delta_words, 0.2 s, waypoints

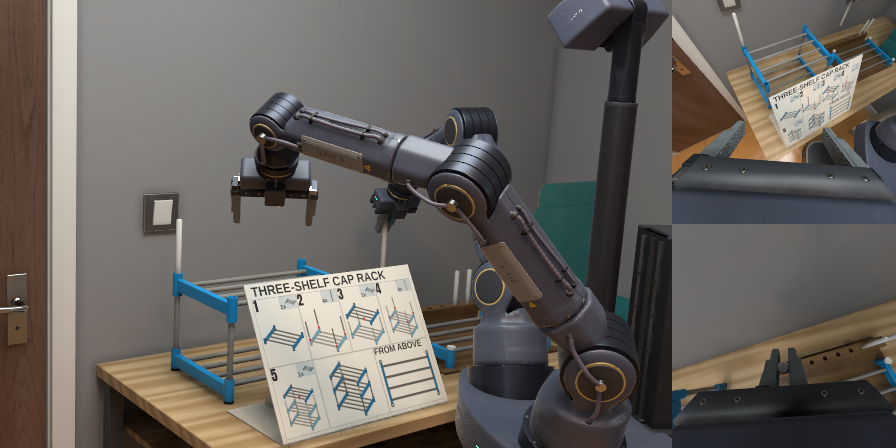R 141 392 2225, -24 79 56, 91 -1 41, 11. L -92 254 1491, -5 76 65, 100 0 8, 110. Base. Camera 677, 1 17 98, 100 -6 0

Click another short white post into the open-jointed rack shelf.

R left 76 up 19 near 73 tipnear 1 ccw 10 close 11 L near 1 ccw 1 B500500500
